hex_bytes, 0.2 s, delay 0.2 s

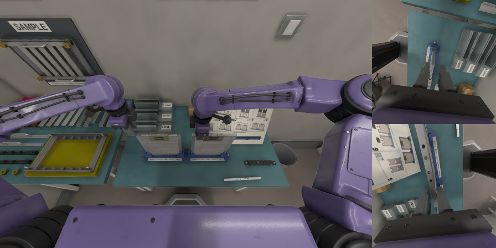R 60 480 279, 0 100 0, 0 0 -100, 21. L -227 440 279, 0 100 0, 0 0 100, 26. Base. Head 0 55. Camera 1451, 0 82 57, 100 0 0

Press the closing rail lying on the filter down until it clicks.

98A80B7E5800800800C68800800800800800800B9B800800800800800
